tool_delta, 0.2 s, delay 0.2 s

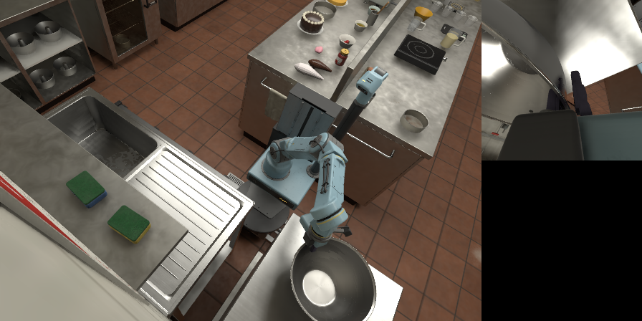R 347 891 260, 7 98 -21, -33 22 92, 13. Base. Camera 1273, 10 83 54, 99 -12 0

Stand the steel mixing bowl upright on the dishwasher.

R500502508501500500487 B500500500
